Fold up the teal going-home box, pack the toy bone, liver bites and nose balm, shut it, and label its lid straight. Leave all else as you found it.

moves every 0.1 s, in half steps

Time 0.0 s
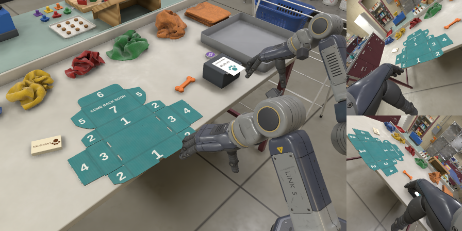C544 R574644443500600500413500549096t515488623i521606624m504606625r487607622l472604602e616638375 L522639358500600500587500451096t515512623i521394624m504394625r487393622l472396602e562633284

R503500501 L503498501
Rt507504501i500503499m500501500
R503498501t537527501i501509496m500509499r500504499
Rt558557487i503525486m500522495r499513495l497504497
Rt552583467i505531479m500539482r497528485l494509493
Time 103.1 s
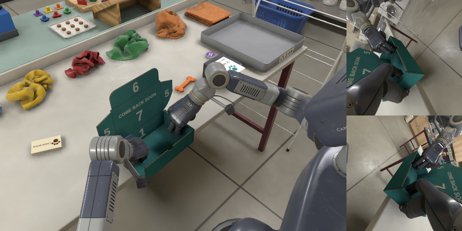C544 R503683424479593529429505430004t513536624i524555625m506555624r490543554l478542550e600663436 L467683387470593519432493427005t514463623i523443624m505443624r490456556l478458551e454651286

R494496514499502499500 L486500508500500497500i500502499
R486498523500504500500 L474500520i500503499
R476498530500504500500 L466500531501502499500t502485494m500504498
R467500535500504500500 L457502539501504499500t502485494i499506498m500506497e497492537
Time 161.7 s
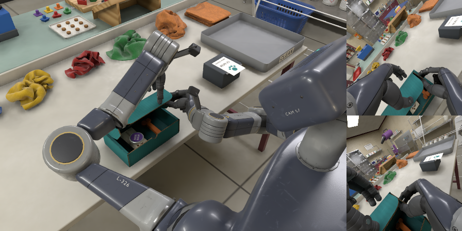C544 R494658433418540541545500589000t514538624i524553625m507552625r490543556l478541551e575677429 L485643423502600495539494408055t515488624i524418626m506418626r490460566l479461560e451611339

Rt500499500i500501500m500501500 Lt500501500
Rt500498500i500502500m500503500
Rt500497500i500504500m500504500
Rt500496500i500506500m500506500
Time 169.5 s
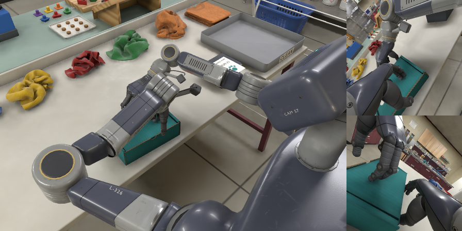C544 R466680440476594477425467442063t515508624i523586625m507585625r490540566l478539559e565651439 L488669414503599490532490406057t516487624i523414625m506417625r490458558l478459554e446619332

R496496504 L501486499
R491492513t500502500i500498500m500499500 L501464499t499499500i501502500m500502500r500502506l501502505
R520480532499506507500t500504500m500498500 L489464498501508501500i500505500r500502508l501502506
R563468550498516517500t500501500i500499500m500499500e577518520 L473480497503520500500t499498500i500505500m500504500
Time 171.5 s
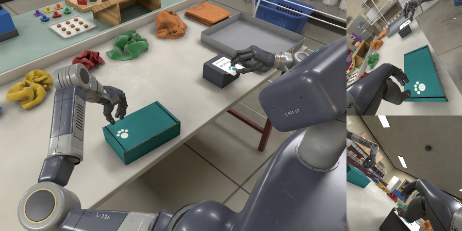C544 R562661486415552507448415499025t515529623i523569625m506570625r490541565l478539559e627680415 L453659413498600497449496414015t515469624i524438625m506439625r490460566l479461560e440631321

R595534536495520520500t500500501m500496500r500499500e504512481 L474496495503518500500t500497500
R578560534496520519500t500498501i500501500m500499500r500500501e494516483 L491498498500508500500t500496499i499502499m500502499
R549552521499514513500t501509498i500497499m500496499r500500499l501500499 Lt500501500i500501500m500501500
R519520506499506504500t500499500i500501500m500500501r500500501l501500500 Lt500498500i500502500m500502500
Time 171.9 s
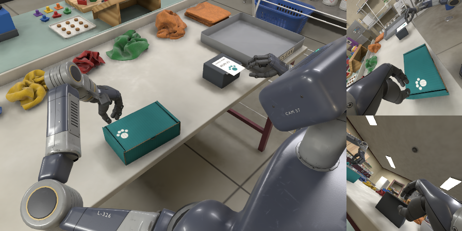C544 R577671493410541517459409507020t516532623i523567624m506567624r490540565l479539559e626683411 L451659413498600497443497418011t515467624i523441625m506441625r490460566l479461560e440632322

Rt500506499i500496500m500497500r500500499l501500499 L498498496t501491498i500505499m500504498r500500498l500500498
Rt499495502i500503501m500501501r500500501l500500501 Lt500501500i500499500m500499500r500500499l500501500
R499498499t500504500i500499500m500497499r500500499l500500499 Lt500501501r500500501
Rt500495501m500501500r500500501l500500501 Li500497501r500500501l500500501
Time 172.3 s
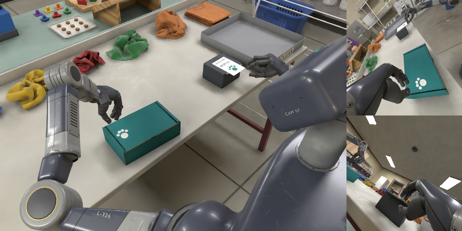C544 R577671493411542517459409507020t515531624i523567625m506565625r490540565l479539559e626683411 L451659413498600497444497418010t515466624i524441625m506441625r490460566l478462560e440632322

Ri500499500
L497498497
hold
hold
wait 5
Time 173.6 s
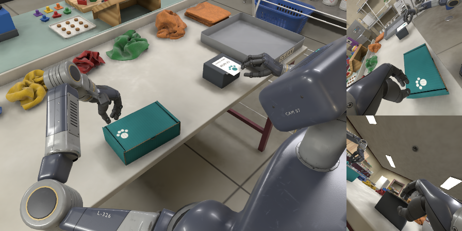C544 R570671495411542517459409507025t515527624i523567625m506567625r490540566l479539560e624683413 L451659413498600497444496417010t515466625i523441625m506441625r490460566l478461560e440631322

R466498504t500501500r499500500l500499500
R483498501t500504499m500498500r500500499l500500499
Rt500508498i500496499m500496499r500500497l500500498
Rt500498500i501500500m500500501r500500501l501500500
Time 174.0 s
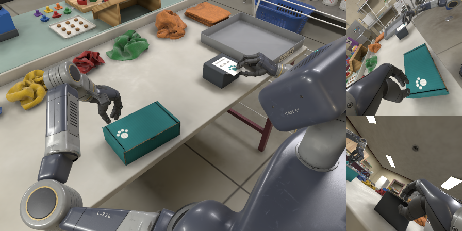C544 R567671496411542517459409507016t515533623i523564625m506564625r490540564l479539558e622684413 L451659413498600497444496417010t515466625i523441625m506441625r490460566l478461560e440631322

Rt500500501i500498500m500497500r500500501l500500501
Rt500499502i500498501m500496501
Ri500497501m500495500
Rt500504500i500496500m500501500
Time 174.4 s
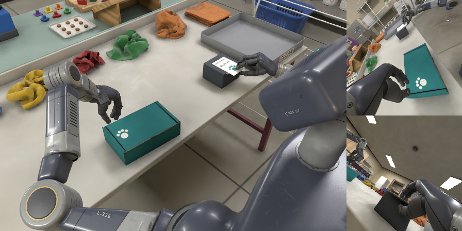C544 R567671496411542517459409507016t515532625i524563626m507562626r490540566l478539560e622684413 L451659413498600497444497417010t515466625i523441625m506441625r490460566l478461560e440631322

Rt500505500i500500499m500501499
Rt500505500i500501500
Rt500504500
Rt500505500
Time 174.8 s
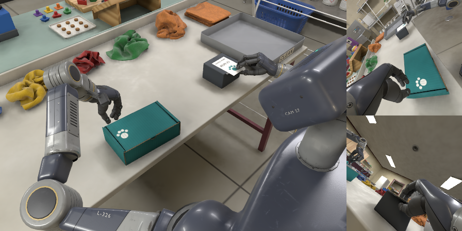C544 R567671496411542517459409507012t516537625i524564626m507564625r490540566l478539560e622684413 L451659413498600497444497417010t515466625i523441625m506441625r490460566l478461560e440632322

Rt499505500
Rt499505500
Rt500501499i500497499m500499500
Rt501505498i499494499m500497499r500500499l501500499
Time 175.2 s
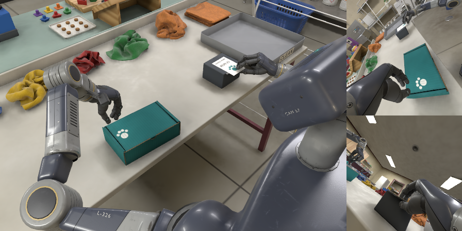C544 R567671496411542517459409507007t515542624i524563626m507564625r490540566l478539560e622684413 L451659413498600497444497417010t515466625i523441625m506441625r490460566l478461560e440632322

Rt501509496i499492498m499494498r500500497l501500497
Rt501511495i499492497m499493497
Rt501509496i499492497m499493497r500500497l501500497
Rm500494498r500500497l501500497
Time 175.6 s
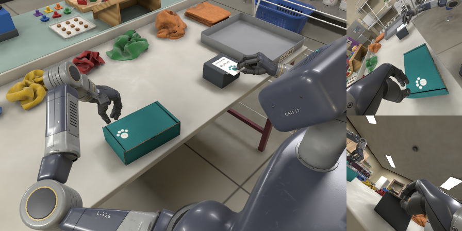C544 R567671496411542517459409507000t515546622i524561625m506562624r490540563l479539556e622684413 L450659413498600497444497417010t515466625i523441625m506441625r490460566l478461560e440631322

Ri499493498
Rr500500497l500500498
Rr500500497l500500498
Rl500500498
Rr500501498l500501498
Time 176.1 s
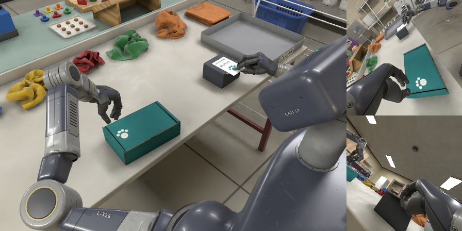C544 R567671496411542517459409507000t516547622i524560625m506561624r491540558l479539553e622684414 L450659413498600497444497417010t515466625i523441625m506441625r490460566l478461560e440632322

R503500497
R504492496l500501499
R508482491r499501499l500501499
R515466484e515496492
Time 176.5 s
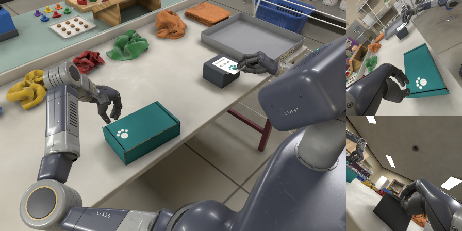C544 R567669495411542517459409507000t515547622i524558624m506560624r490541557l478541552e623684413 L450659413498600497444496417010t515466625i523441625m506441625r490460566l478461560e440632322

R520448478i499496499l500501499e521494489
R513432474r500501499e519494491
R497424470499500501500e514496491
R460432458492506503500i499496499r500502499e503514476
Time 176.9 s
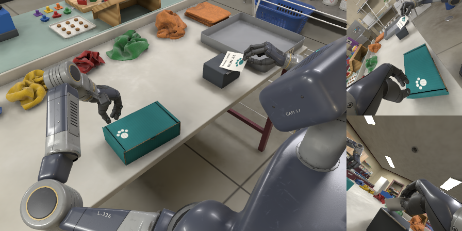C544 R568654489411542517459409509000t515547622i523559625m506559624r490542556l478542551e627683411 L451658413498600497444496417010t515466625i523441625m506441625r490460566l478461560e440631322

R426444442485512505500e494534459
R408464431482514505500e484542453
R402480429482514505500e477542451
R400488429482512505500e474536454
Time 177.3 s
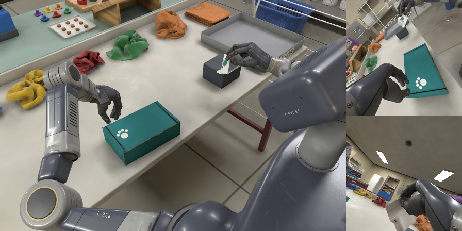C544 R547648475412542521464411526000t515547622i523558625m506559624r490543556l478542551e624691401 L450659413498600497444497417010t515466625i523441625m506441625r490460566l478461560e440632322

R398492428482512505500e474530460
R399494426480514506500e479524467
R402496429482514508500e482518478
R413496435485512505500e476516491
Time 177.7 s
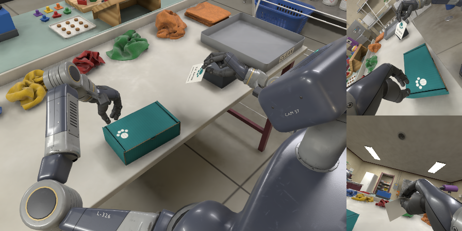C544 R525647459412541523471414542000t515547622i523558625m506559624r490543556l478542551e620697393 L450659413498600497444497417010t515466625i523441625m506441625r490460566l478461560e440632322

R420494442486510503500e457520496
R427494449487510505500
R433498452487510505500t501503499i500498499m500499499
R436500454487510502500
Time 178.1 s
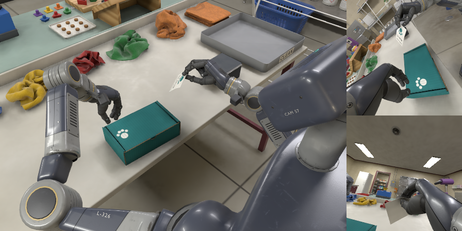C544 R509646448412541525477418552000t515547622i523558625m506559624r490543556l478542551e606702390 L450659413498600497444497417010t515466625i523441625m506441625r490460566l478461560e440631322

R437498456487508502500
R437498456489508503500m500499500
R436498454489510503500
R430498449486510503500
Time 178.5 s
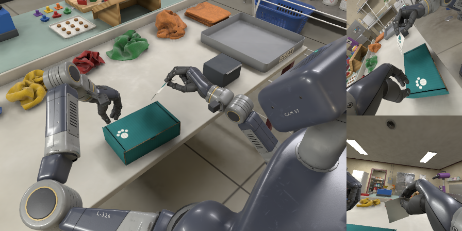C544 R494646438413542527482423561000t515547622i524559625m506560624r490543556l478542551e594704390 L450659413498600497444497417010t515466625i523441625m506441625r490460566l478461560e440632322

R421498444486512503500m500498499
R411498437485512505500e427482544
R410498433483512506500e417476546
R443498453490510505500t502505498i499497499m500497499
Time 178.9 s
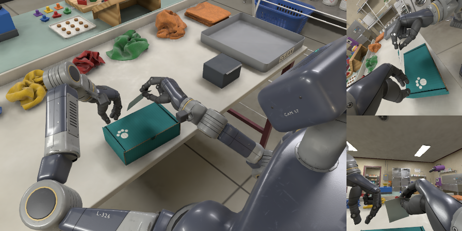C544 R475646425414543529490431571000t515547622i524559625m506559624r490543556l478542551e578701398 L450659413498600497444497417010t515466625i523441625m506441625r490460566l478461560e440632322

R482498481t502507498i499496499
R501498496499500501500t502505498i499497499
Rt501503499i500498500m500499500 L504498498
Ri500497499m499498499
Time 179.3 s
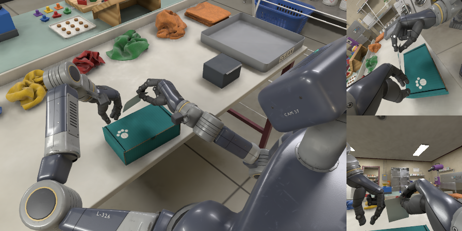C544 R475646424414542530492431572000t515547622i523559625m506559624r490543556l478542551e575700398 L450659413498600497444497418010t515466625i523441625m506441625r490460566l478461560e440632322

hold
hold
hold
R503498500
hold
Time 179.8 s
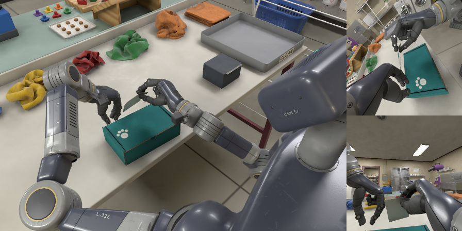C544 R475646424414542530491431572000t515547622i524559625m506559624r490543556l478542551e575700398 L450659413498600497444497417010t515466625i523441625m506441625r490460566l478461560e440632322

R503500500
R507512495501498501500
R514530494500498503500
R523540481t501504499
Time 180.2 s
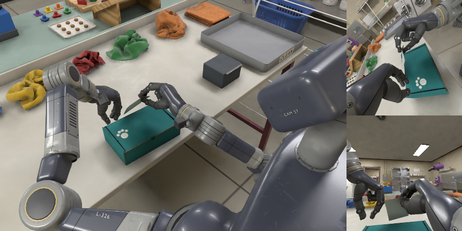C544 R477651423414541529492431572000t515547622i524559625m506559624r490543556l478542551e579702394 L450659413498600497444497417010t515466625i523441625m506441625r490460566l478461560e440632322

R528544466501500501500
R528548464
R526548466
R519544477
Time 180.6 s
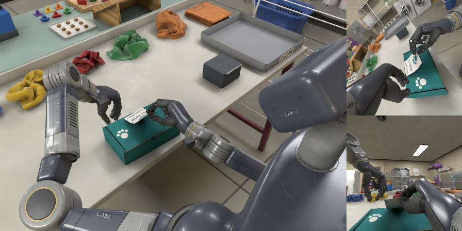C544 R482661416414541530492431572000t515547622i524559625m506559624r490543556l478542551e590707377 L450659412498600497444497417010t515466625i523441625m506441625r490460566l478461560e440632322

R511540485
R507526493
hold
R501500499
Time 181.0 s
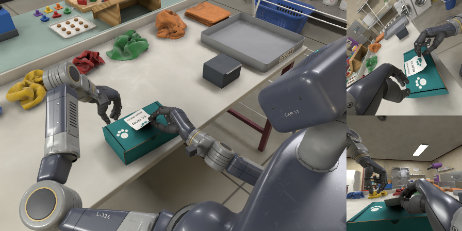C544 R483666415414541530492431572000t515547622i524559625m506559624r490543556l478542551e595707369 L450659413498600497444497417010t515466625i523441625m506441625r490460566l478461560e440632322

hold
L503500500
R499498499500502500500 L517506511
R496498496500504500500 L538514524
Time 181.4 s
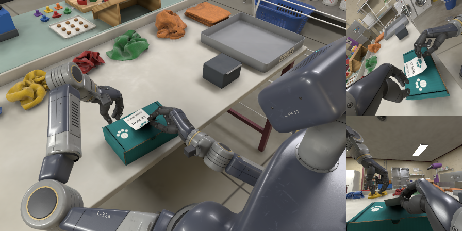C544 R483666414414541531493431572000t515547622i524559625m506559624r490543556l478542551e594707370 L453660414499600497444497417010t515466625i523441625m506441625r490460566l478461560e441632323

R497498497500504500500 L547518532e509506525
L548520534501500501500e510502528
L544526529
L535534521
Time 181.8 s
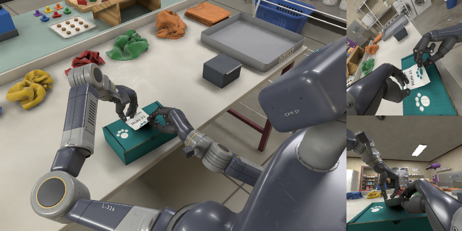C544 R482666414414541532494431572000t515547622i524559625m506559624r490543556l478542551e593707372 L462666421498600497444497418010t515466625i523441625m506441625r490460566l478461560e443634328

L522532512
R501500499 L507526504
L501516499
hold
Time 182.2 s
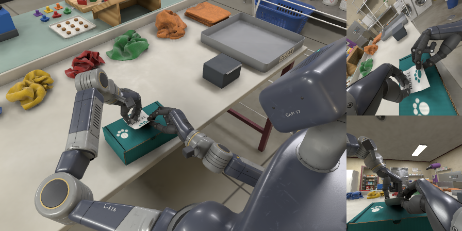C544 R482666414414541532494431572000t515547622i524559625m506559624r490543556l478542551e594707372 L464669423498600498444498417009t515466625i523442625m506441625r490460566l478461560e443637329

Rt500502499i500499500m500499500 Li501498501
Rt500499500i500501500m500501500 Li501497501
Rt500498500i500502500m500502500 Lt499500499
Rt500497500i500503500m500504500 Lm500498501
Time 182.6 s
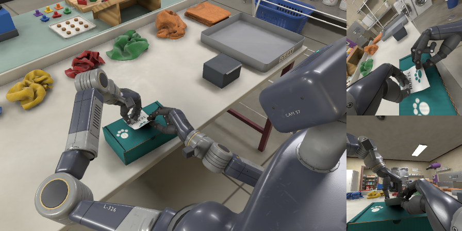C544 R482666414414541532494431572000t515546622i524560625m506561624r490543556l478542551e594707372 L464669423498600499444498417009t515466624i523442625m506441625r490460566l478461560e443637329

Rt500495500i500505500m500505500 Li501496501
Rt500485501i500505500m500506500r500499504l500499503
Rt500482502i500502501m500503501 Li501495501
Rt500482501m501500501r500498507l501498506 Lt500500501m500498502
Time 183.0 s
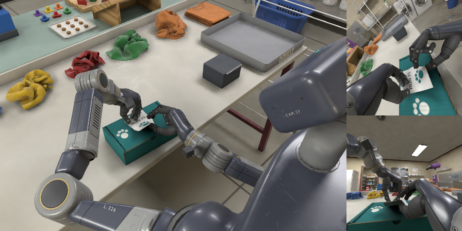C544 R482665414414541532494431572017t515533623i524565625m506566625r490542559l478541554e593707372 L464669423498600499444498417009t515466624i523442624m506441625r490460566l478461560e443637329

Rt500484501 Li501495502
Rt500489501r500500503l500500503
R505498494r500500502l500500502 Li501493503m501497502
R511498488t500499501r500500502l500500502
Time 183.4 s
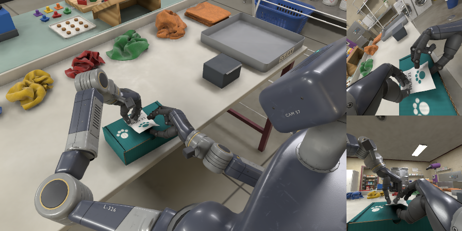C544 R483665413414541532494431572029t515520624i524564626m507565625r490541564l478540558e594707371 L464669423498600499444498417010t514466625i524442625m506441625r490460566l478461560e443637329

R513500482t500506500r500499503l501499502
R516502480t500508500r500500502
R520500475r500499501 Li501494501
R522500471
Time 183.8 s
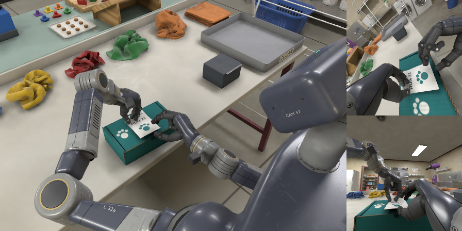C544 R487666408414541532493431572022t515528624i524564626m507565625r490540566l479539559e598706365 L464669423498600499444498417010t514466625i524441626m507441625r490460566l478461560e443637329

R516500480 Lm500497501
Rt500501500
hold
hold
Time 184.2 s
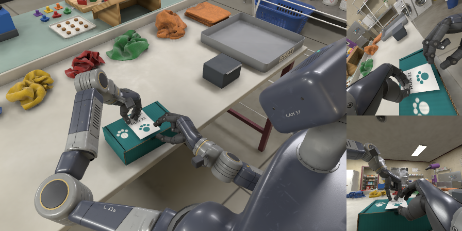C544 R488666407414541532493431572021t515529624i524564626m507565625r490540566l479539559e600705362 L464669423498600499444498417011t514466625i524440625m507441625r490460566l478461560e443637329

hold
R519484518499510501500t500498500i500503499m500502500 L500498497
R538468535500520500500t500496500i500504499m500504500 L507486498
R547466543500524500500t500495500i500506500m500505500 L545486501e502484507
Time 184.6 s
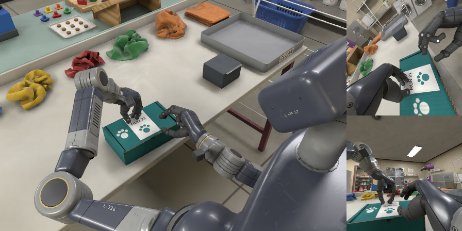C544 R493662412418541540501431572026t515526625i524567625m507567625r490540566l479539559e599706364 L465668423498600498444497417014t514466625i525436627m507438626r490460566l478461560e443636330

R548468545500524500500i500504500 L579494500i499503500m500501500
R550470546500524500500t500495500i500505500m500505500 L559508498i499505499m500502499
R547472549500524500500m500503500 L521516498
R544470549500524500500t500494500i500506500m500506500 L500514497
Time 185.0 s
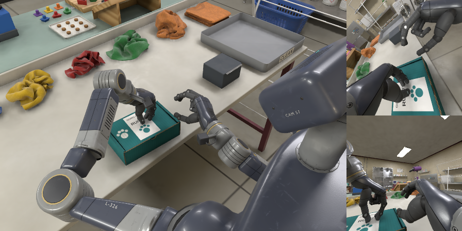C544 R504655424427541554514431571036t515521624i524572625m507572625r490540566l479539559e596707368 L476669423498600498444497417011t514466625i524440626m507440625r490460566l478461560e444636331

R541472544500522500500 L497504497
R526484524500514500500 L497492497
R509494508 L501482490
L514486453
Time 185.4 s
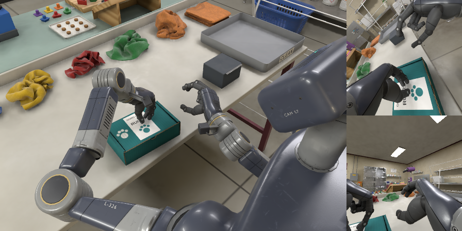C544 R509652429431541560520431570043t515518624i524576625m507576625r490540566l479539559e593707372 L476667421498600498444497417011t514466625i524440626m507440625r490460566l478461560e444635330

L524498421e478506441
R501500496 L517512440e486508457
L506520479e495510482
L501514499
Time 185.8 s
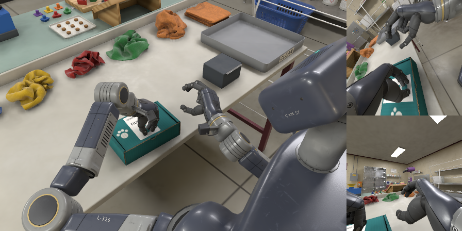C544 R509652429431541560520431570044t515518624i524576625m507576625r490540566l479539559e593707372 L479670411498600498444497417010t514466625i524441625m507441625r490460566l478461560e440637321

hold
hold
hold
L500478500t501502499i500495500m500496500
L497454497t501503500i500494500m499495501
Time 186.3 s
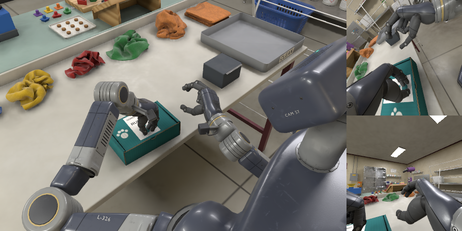C544 R509652429431541560520431570044t515518624i524576625m507576625r490540566l479539559e593707372 L479668411498600498444497417011t515466625i524440625m507440625r490460566l478461560e440636321

L479444478500496500500t500505500i500494500m500495500
L457444458501492499500
L447444448503490500500t500505500i500496500m500496500e488478445
L446444447503490500500i500498500e491476445
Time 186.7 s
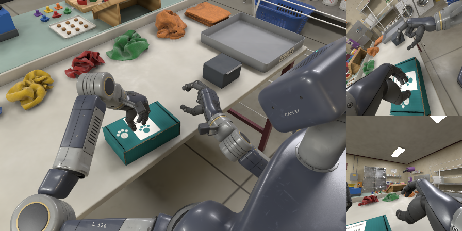C544 R509652429431541560520431570044t515518624i524576625m507576625r490540566l479539559e593706372 L470656403498600499448498415022t515471625i524434625m506435625r490460566l478461560e438631313

L447444448501490499500t500506500i500496500m500495500e494480451
L453448454501490499500e495486455
Re501496499 L472468471501494499500t500503500i500497500e498490473
hold
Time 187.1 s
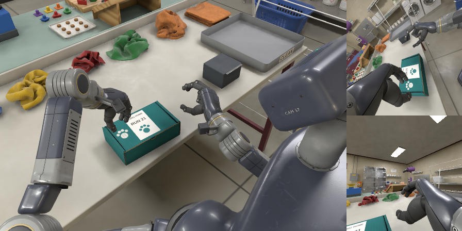C544 R509652429431541560520431570044t515518624i524576625m507576625r490540566l479539559e594706371 L461645394500600501454500411031t515477625i524430625m506430625r490460566l478461560e437628304

hold
hold
hold
hold
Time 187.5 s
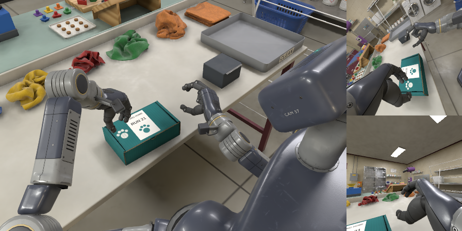C544 R509652429431541560520431570044t515518624i524576625m507576625r490540566l479539559e593707372 L460646394500600500454500411032t515477624i524429625m506430625r490460566l478461560e437628304

hold
L503498500
hold
hold
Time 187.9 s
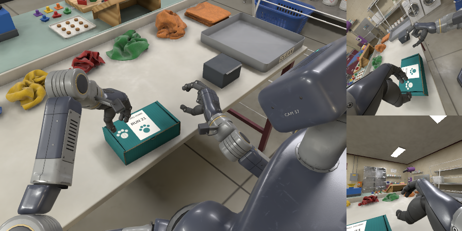C544 R509652429431541560520431570044t515518624i524576625m507576625r490540566l479539559e593707372 L461646394500600500454500411032t515477624i524429625m506430625r490460566l478461560e437628304

hold
hold
hold
hold
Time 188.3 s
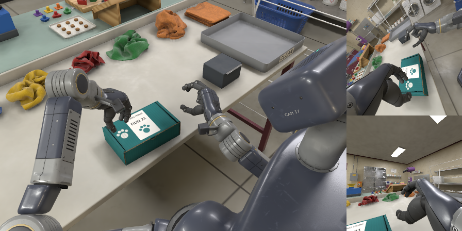C544 R509652429431541560520431570044t515518624i524576625m507576625r490540566l479539559e593707372 L461646394500600500454500411032t515477624i524429625m506430625r490460566l478461560e437628304

done
